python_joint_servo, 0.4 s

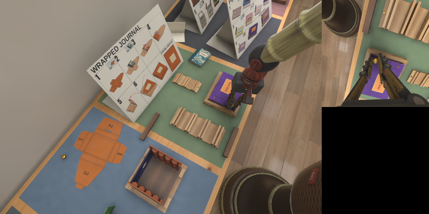R joints 12 34 29 97 0 20 50, 541 -109 61, -1 0 -100, 89 46 -1, 16. Torso joints 335. Base. Camera 551 351 747, 29 -34 -89, -79 -61 -3
arm.servo_j([0.213, 0.588, 0.513, 1.698, 0.008, 0.347, 0.872])
arm.gripper.move(0.016)
torso.move(0.335)
base.move(0.000, 0.000, 0.000)

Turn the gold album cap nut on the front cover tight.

arm.servo_j([0.212, 0.583, 0.522, 1.695, 0.007, 0.342, 1.884])
arm.gripper.move(0.013)
